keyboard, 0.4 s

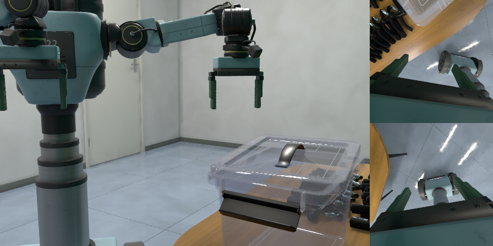R -320 75 802, 0 100 0, -98 0 -19, 110. L 132 95 993, 0 100 0, -98 0 -19, 110. Camera 383, 0 14 99, 100 1 0

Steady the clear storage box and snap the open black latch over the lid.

R> f18 L> f17
